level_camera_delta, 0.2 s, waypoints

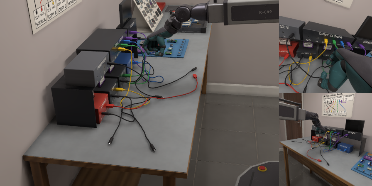R 30 605 1524, -20 92 -33, -81 4 58, 11, tips 17 27 104, 17 69 105, 6 36 87, -8 31 78, -18 32 71. Base. Camera 777, -2 46 89, 100 4 0

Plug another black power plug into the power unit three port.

R513507490502480499501t500500500i500500500m500499500r500500499l500500501 B500500500
